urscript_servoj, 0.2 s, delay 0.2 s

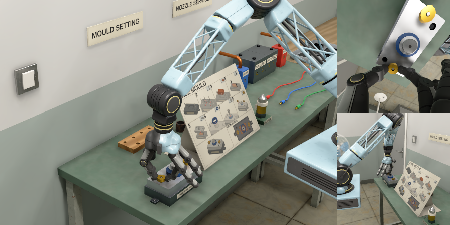R joints -15 47 52 106 -48 51 -126, 453 512 89, 1 0 -100, -80 -60 -1, 21, tips 0 -25 175, 30 120 161, 0 19 176, -30 117 164. Torso joints 528. Base. Camera -577 1439 1023, 66 -61 -45, -67 -74 2
servoj([-0.2654, 0.8138, 0.9028, 1.8560, -0.8299, 0.8915, -2.2019])
rq_move(219)
set_thumb([0.000, -0.025, 0.175])
set_index([0.030, 0.120, 0.161])
set_middle([0.000, 0.019, 0.176])
set_ring([-0.030, 0.117, 0.164])
set_torso([0.528])
set_base([0.000, 0.000, 0.0000])

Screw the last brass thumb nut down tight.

servoj([-0.3596, 0.7428, 0.7586, 1.8528, -0.6936, 0.8281, -1.6398])
rq_move(245)
set_thumb([0.000, 0.007, 0.160])
set_index([0.030, 0.108, 0.169])
set_middle([0.000, -0.023, 0.153])
set_ring([-0.030, 0.110, 0.169])
set_base([0.000, 0.000, 0.0002])
